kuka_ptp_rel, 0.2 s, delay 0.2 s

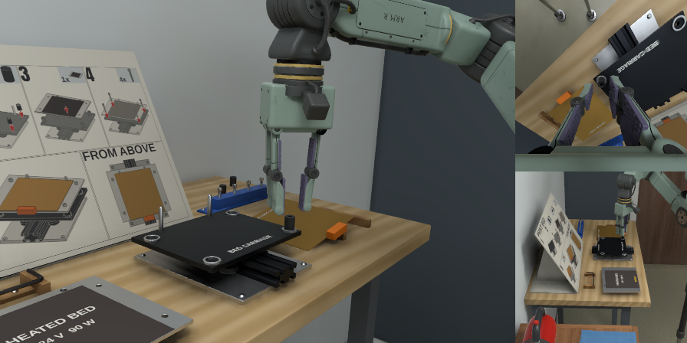R joints 24 111 -68 127 -60 94 -72, 459 246 86, 0 0 -100, 0 100 0, 27. Torso joints 583. Base. Camera -158 447 259, 95 -24 -21, -23 -97 5

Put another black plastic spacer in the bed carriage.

PTP_REL {A1 0.05, A2 -1.24, A3 -2.06, A4 -6.11, A5 -2.88, A6 1.86, A7 -6.51}
GRIP(30.0)
